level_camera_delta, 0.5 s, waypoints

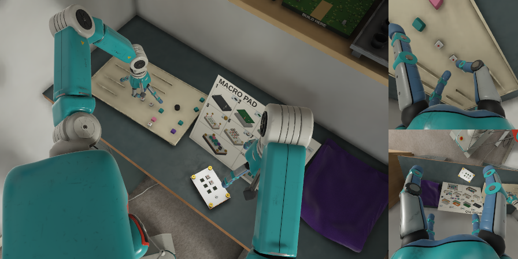R 163 686 268, 0 100 0, -26 0 97, 126, tips 0 -73 123, 72 0 123, 0 72 123, -72 0 123. L -167 1165 807, -1 100 0, -52 -1 -85, 18, tips 0 16 123, 94 0 110, 0 -15 123, -96 0 108. Base. Camera 1245, 3 88 48, 100 -4 0

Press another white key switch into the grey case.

R500500500 L500509499500498500500t500499500i502500498m500500500r500500500
